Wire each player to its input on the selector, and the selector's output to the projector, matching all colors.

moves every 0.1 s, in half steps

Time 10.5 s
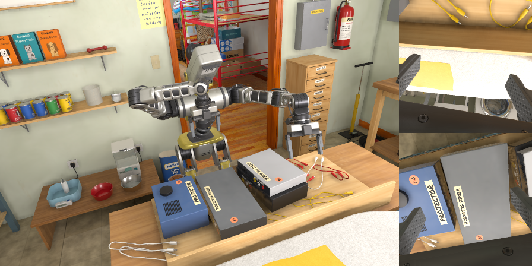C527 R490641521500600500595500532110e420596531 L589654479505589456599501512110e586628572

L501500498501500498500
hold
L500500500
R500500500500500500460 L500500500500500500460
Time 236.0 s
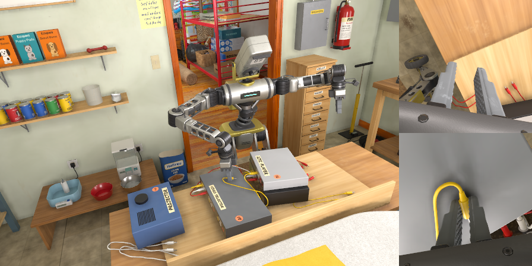C527 R515703514510599498522500598010e454636561 L666658581508599485473487404024e681634652

R496478501500498500500e497482503
R486454504500496500500e487476511
R447454516500490500500e459484534
R404474531500482500500e435496558
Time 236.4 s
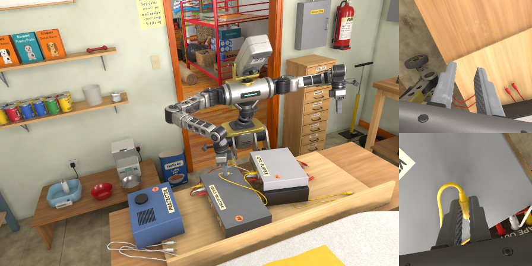C527 R507695517510599498517500599010e450633564 L666659581508599485473487404024e681633652

R379486538500476500500e420502581
R373490542500474500500e427506587
R371492542502474501500e437506590
R371494542501476502500
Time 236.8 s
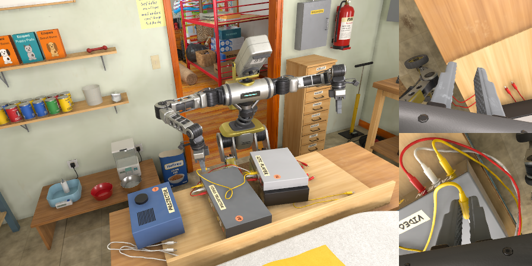C527 R480693525511599500498500600010e434634582 L666659581508599485473488404024e681634652

R371494542499476502500
R371492542499474502500
R372492540500474500500
R379494538502474501500
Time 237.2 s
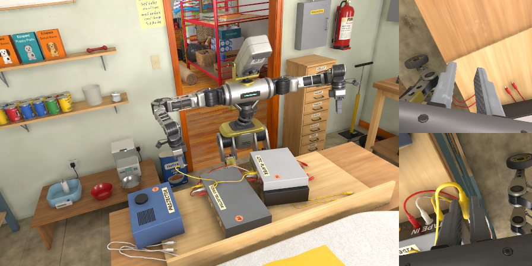C527 R453692534511599502480501598010e426636600 L666658581508599485473487404024e681634652

R401496532501480502500
R431496522499486502500
R466498511
R489500503
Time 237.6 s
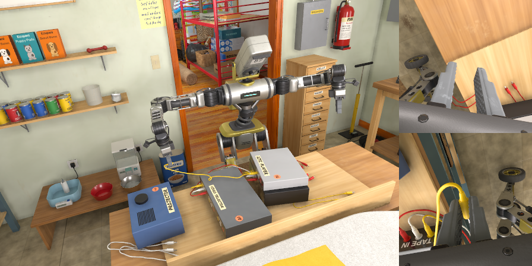C527 R440691538510599503472500596010e425637608 L666658581508599485473487404024e681634652

hold
hold
hold
R510486480
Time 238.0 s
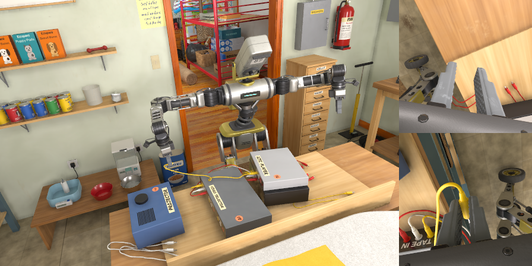C527 R440691538510599503472500596010e425637608 L666658581508599485473488404024e681634652

R520472460
R529460442
R535454431
R539456424
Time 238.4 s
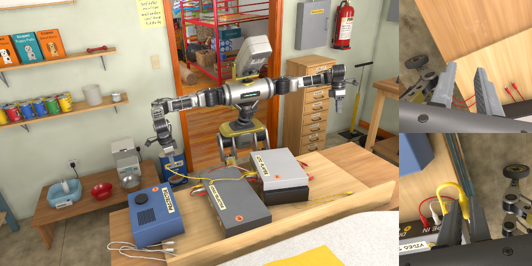C527 R447682525510599503472500596010e428635596 L666658581508599485473488404024e681634652

R542464419e538476419
R552474407e549474408
R562484395e567476399
R566502394
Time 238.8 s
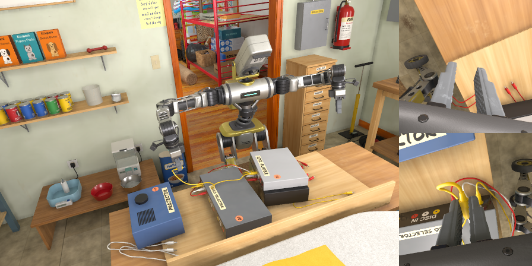C527 R458678505510599503472500596010e439630576 L666659581508599485473488404024e681633652

R565514398
R558530413
R552540428
R541542443
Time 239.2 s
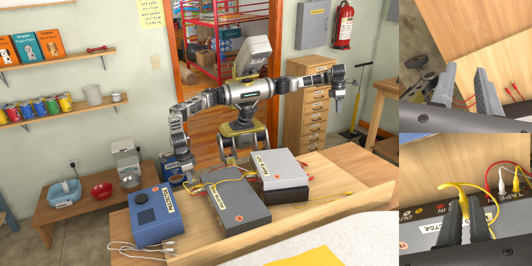C527 R471684487510599503472500596010e457631559 L666658581508599485473488404024e681634652

R531536457
R517522476
hold
hold
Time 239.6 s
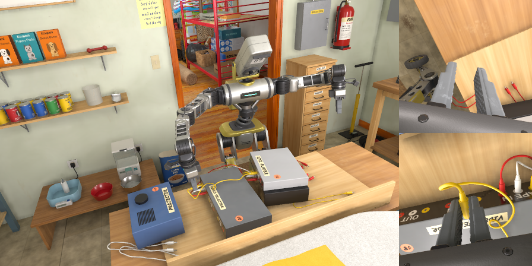C527 R474687483510599503472500596010e466633553 L666658581508599485473487404024e681634652

R498500499
hold
hold
R501518504 L476506495501498502500
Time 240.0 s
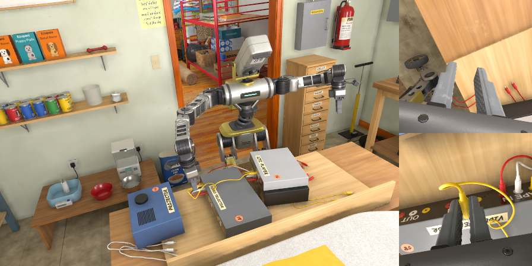C527 R474688483510599503472500596010e467633553 L666659581508599485474488404024e681634652

R504542509 L446512491502494507500
R504570514 L409520482505490512500
R506584516 L386524477506488516500
R506576516500498500500 L373528472507488519500
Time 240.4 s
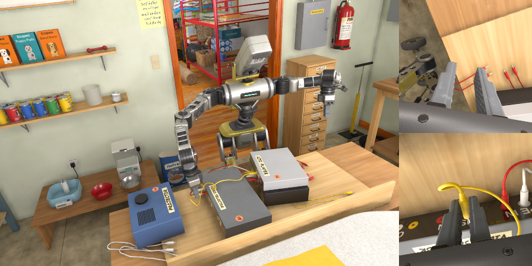C527 R475703486510600503471500596010e463639555 L646663577500599489482489402024e682634642

R505554512 L370528467507486521500
R501528504500500500500 L372528461507486521500e483504401
L373526455505486520500e474506397
R502500501 L376524447503486520500e466508394
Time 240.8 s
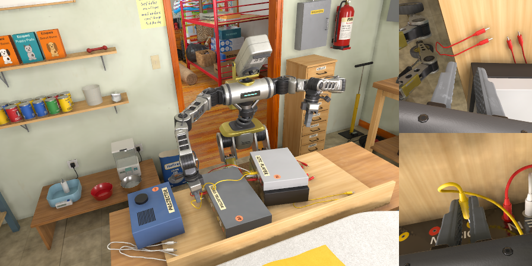C527 R475708487510600503471500596010e462642556 L618669568486599493493492401024e678635621

L377524444503486520500e459510399
L377522442502486521500e451514405
L378522440502486521500
L378522438502488521500
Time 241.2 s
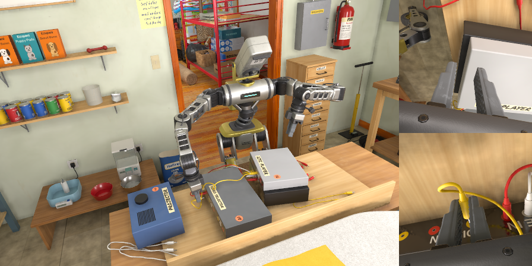C527 R475708487509600503471500596010e461642556 L592674556473596493504494400024e667638600

L378522438500488521500
L380524438500486521500
L380524438500486521500
L379522436498486520500
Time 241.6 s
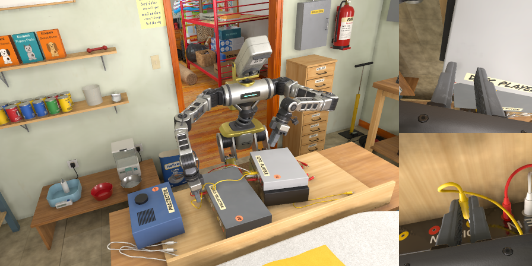C527 R475708487509600503471500596010e461642556 L566679544460591492514497401024e652644584

L380522434496486520500
L383524431496488520500
L388528426496488520540
L394532419496488520540
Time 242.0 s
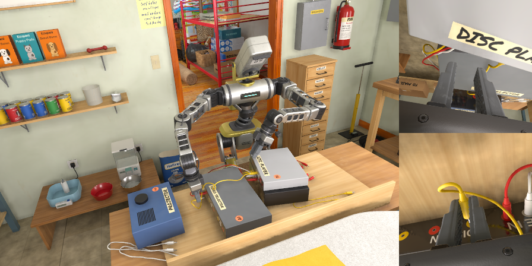C527 R475708487509600503471500596010e461642556 L541684529448585487523499403039e633649575

L398534414496488520540
L401534411495488517534
L406536415495488517500
L432542434494490513500
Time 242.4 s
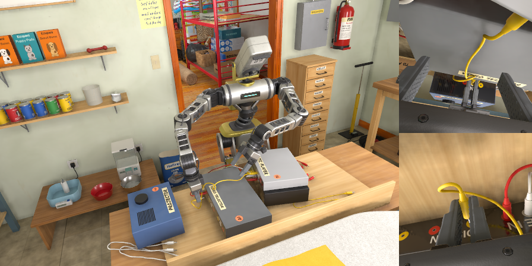C527 R475708487509600503471500596010e461642556 L520692513439577482530501405088e610654571

L460552457496494507500
L486550477497496503500
L499544489
L504536495
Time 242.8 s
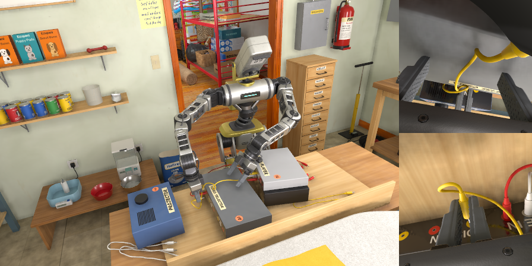C527 R475708487510600503471500596010e461642556 L517701509438576479532501405088e601658572

L502528499
L502524499
hold
hold
R499502498
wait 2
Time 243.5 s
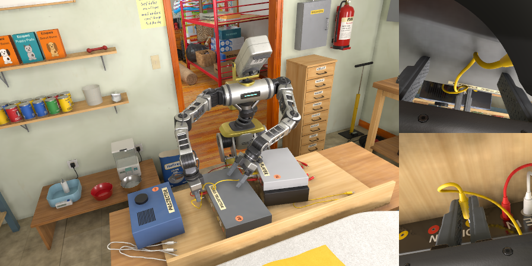C527 R475707487509600503471500596010e462642556 L517701509437574478532500405088e601659573

R497502495
hold
hold
R499504498
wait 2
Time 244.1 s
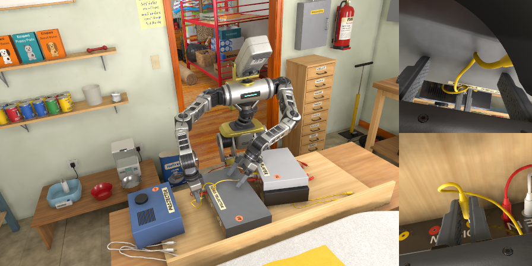C527 R475708487509600503471500596010e462642556 L517701509437574478532500405088e601659573

R510520501
R521536506
R523534507e502502499
R518522503e502500499
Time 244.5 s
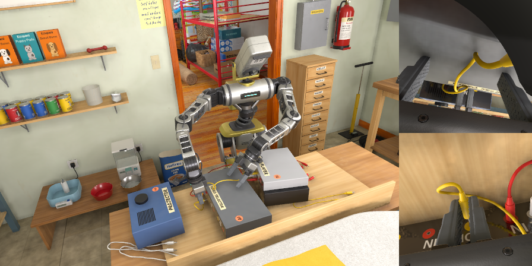C527 R479713488509600503471500596010e462644556 L517701509437574478532500405088e601659573

R516510503
R516508503
R508500500
hold
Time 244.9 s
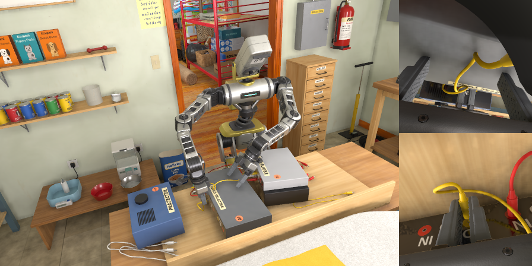C527 R481714489509600502471500596010e462644556 L517701509437574478532500405088e601659573

hold
R510502503 L500524500
R517502505 L500526500
R523502507 L498526501
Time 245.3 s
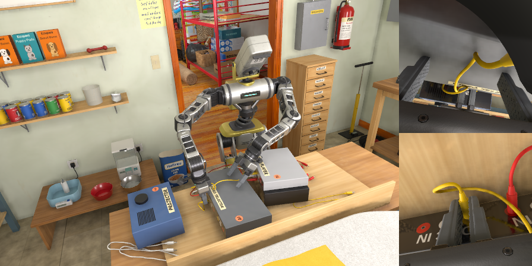C527 R483714489508600502472501596010e462643556 L517701509437574479532500405088e601659573

R526502505 L496528501
R531504507 L493528504
R533504508503498497500 L490530505
R531504509
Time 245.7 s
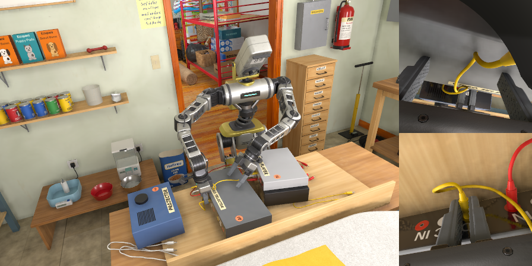C527 R484713489507600501473501596010e461643556 L517701509437575479532500405088e601658573

hold
hold
R522504504
R514504502 L494532505
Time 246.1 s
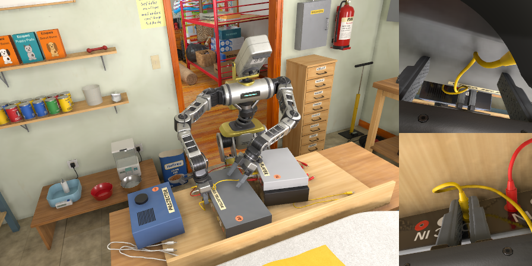C527 R484714489507600502473500596010e461643556 L517701509437575479532500405088e601658573

R504504499 L499532504
R497502497 L505532504
R495502496
hold
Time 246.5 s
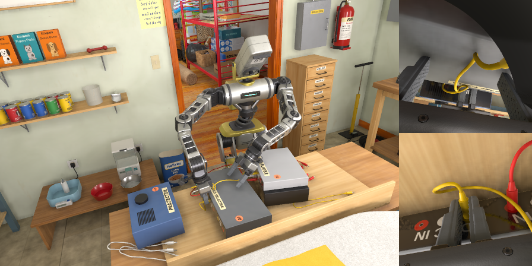C527 R484714489509600503471500596010e462644556 L517701509436574478532500405088e601659573

hold
R495502496500500500514 L504514501
R495498496 L502496501502500492460
R490478497 L502472501502500494460
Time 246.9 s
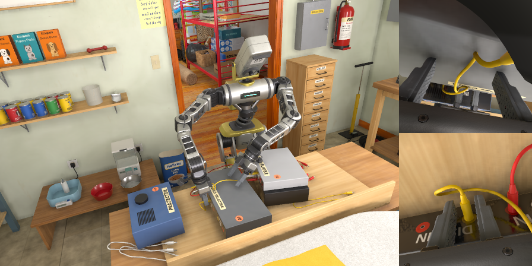C527 R483714489510599503471500596024e462644556 L517701509438575479532500405073e601658573

R488452499499496502500 L509448505501502498460
R486430506500482500500 L541440518502504494477
R489422518502464501500 L574442534501506488500
R489434530502442501500 L597446547503510484500
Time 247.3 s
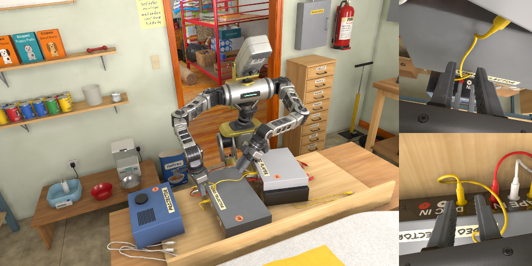C527 R480699491508600505454499589024e459638558 L527688514442579481529499404024e611653571

R491456539502426501500 L605448553503512482500
R490470543504422501500 L609452554503510482500
R490470543503420503500 L611458555503510482500
R490470543501420502500 L615466556503512482500
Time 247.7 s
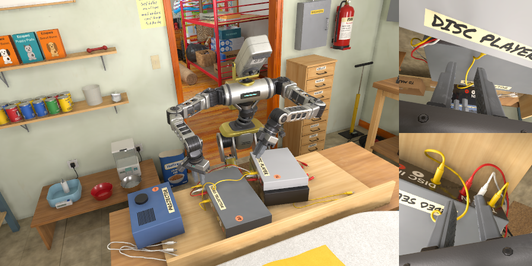C527 R478691500502599510413497549024e453634562 L550678525451586486522497402024e632646574

R490470541501420502500 L617472557504514480500
R488470540501420502500 L619480557502514480500
R491470539501420502500e474482526 L621484558502512480500
R491470539501420502500 L620486560500512479500
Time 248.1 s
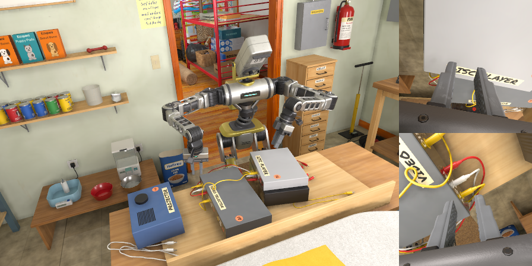C527 R476685509494599509400495492024e447631567 L575674538462592491513495401024e650642583

R491470539501420502500 L620486560499514481500
R488470540501420502500 L621488558499514481500
R489470538499420502500 L621486556500512479500
R491470537499420502500 L621486558500512479500
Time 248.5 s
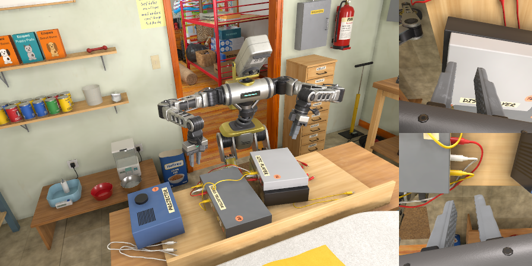C527 R474678517488599504422493438024e441630574 L600671550475597492503493400024e665638597

R491470537499420504500 L619484557499514481500
R491468537499420504500 L621484556497514480500
R493468538499420502500 L621484556497514480500
R493468538499420502500 L619482557497512480500
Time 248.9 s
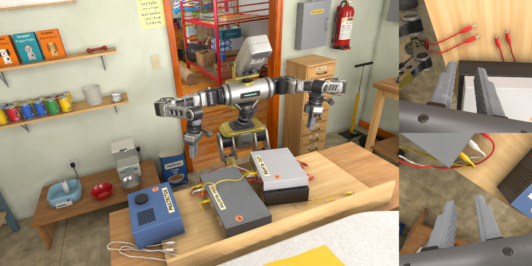C527 R472672524486599496464491407024e435630582 L622668560486599492493491401024e676636615

R493468538498420499500 L619482555495512480500
R493466538498420499500 L619478555495514480500
R493466538498420501500 L617474555495514482500
R496466536498422501500 L614472552495512482500
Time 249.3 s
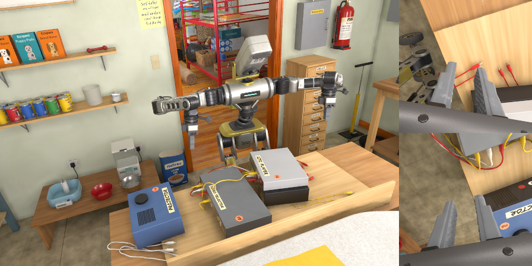C527 R471665532491599487521489403024e430631591 L647663572498599489482489402024e681635636

R496466534498426499500 L608474550495512482500
R496474528500440500500 L586480540496510486500
R498482520500458500500 L561486528498506491500
R499492510500478500500 L532494513500502494500
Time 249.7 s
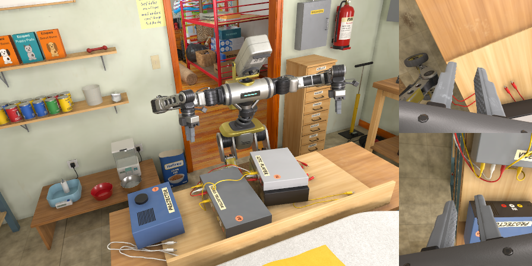C527 R470659539498598483563488423024e427632598 L666659581508599485474488404024e681634652

R499498502 L512498503
hold
hold
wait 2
R501500502
